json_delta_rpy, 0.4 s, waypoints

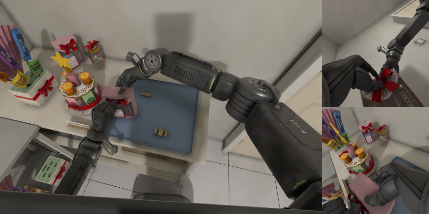R 512 187 167, -55 58 -60, 83 40 -38, 42, tips 12 11 105, 18 66 105, 4 66 106, -10 67 102, -23 68 92. L 451 195 149, 93 -36 -6, -6 3 -100, 1, tips 14 -29 105, 13 -49 106, 6 -37 56, -8 -35 50, -18 -34 45. Base. Head 3 56. Camera 124 5 629, 56 3 -83, 6 -100 0

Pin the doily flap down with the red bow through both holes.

{"right": {"position": {"x": -0.1, "y": -0.1, "z": 0.1}, "grip": 0.52, "thumb": {"thumb_x": 0.2, "thumb_y": 0.9, "thumb_z": 0.0}, "index": {"index_x": 0.0, "index_y": 0.2, "index_z": 0.0}, "middle": {"middle_x": 0.0, "middle_y": 0.1, "middle_z": 0.0}, "ring": {"ring_x": 0.0, "ring_y": -0.2, "ring_z": 0.0}, "little": {"little_x": -0.1, "little_y": 0.2, "little_z": 0.0}}, "left": {"position": {"x": -4.0, "y": -0.4, "z": 0.2}, "grip": 0.00, "thumb": {"thumb_x": 2.0, "thumb_y": -7.0, "thumb_z": -2.0}, "index": {"index_x": 0.7, "index_y": 6.6, "index_z": -2.1}, "middle": {"middle_x": -0.1, "middle_y": 0.0, "middle_z": 0.8}, "ring": {"ring_x": -0.2, "ring_y": 0.7, "ring_z": 0.7}, "little": {"little_x": 0.3, "little_y": 0.0, "little_z": 0.0}}, "base": {"forward": 0.5, "left": -0.6, "turn_left": 0.0}}
